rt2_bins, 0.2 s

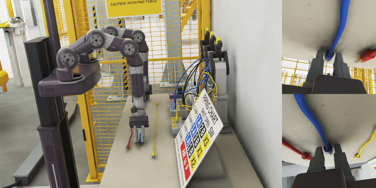R 373 -254 20, -1 -67 -74, 100 0 -1, 21. L 377 401 20, 0 66 -75, -100 1 1, 22. Base. Camera 521 -1586 702, -8 95 -31, 99 6 -8

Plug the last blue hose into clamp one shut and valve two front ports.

0 128 128 128 128 128 128 254 128 128 128 128 128 128 255 128 128 128
